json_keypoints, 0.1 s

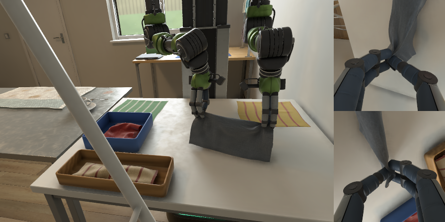R 409 7 128, 30 0 -95, 87 -41 28, 0, tips 0 -4 144, 12 7 146, -12 7 146. L 462 212 127, 37 0 -93, -92 14 -37, 0, tips 0 7 145, 12 -5 147, -12 -5 146. Base. Camera 1071 42 451, -88 -21 -42, -19 98 -7
{"right": {"points": [373.0, 7.0, 242.5, 400.5, 11.0, 125.3, 417.9, 2.8, 130.8], "thumb": [0.0, -3.9, 144.4], "index": [11.5, 6.6, 145.9], "middle": [-11.5, 7.2, 145.9]}, "left": {"points": [417.3, 211.6, 238.6, 452.5, 213.2, 123.4, 470.9, 210.4, 130.7], "thumb": [0.0, 7.4, 144.9], "index": [11.5, -4.7, 146.8], "middle": [-11.5, -4.9, 146.1]}, "base": [0.0, 0.0, 0.000]}

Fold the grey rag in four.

{"right": {"points": [377.6, -18.4, 252.6, 412.4, -16.0, 137.3, 430.1, -22.2, 144.3], "thumb": [0.0, 19.4, 129.7], "index": [11.5, -11.0, 136.9], "middle": [-11.5, -11.1, 136.6]}, "left": {"points": [413.3, 189.6, 250.0, 454.4, 190.7, 136.9, 472.5, 188.6, 145.2], "thumb": [0.0, -16.7, 130.9], "index": [11.5, 15.9, 135.9], "middle": [-11.5, 12.9, 136.8]}}
